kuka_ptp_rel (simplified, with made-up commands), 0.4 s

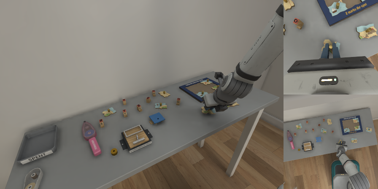R joints -24 26 136 -116 22 -31, 510 117 34, 54 -12 -83, -22 -98 0, 11. Torso joints 425. Camera 84 527 465, 83 -19 -53, -28 -96 -9

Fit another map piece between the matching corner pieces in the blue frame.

PTP_REL {A1 7.09, A2 -5.38, A3 -3.41, A4 7.90, A5 -8.36, A6 -21.33}
GRIP(0.0)
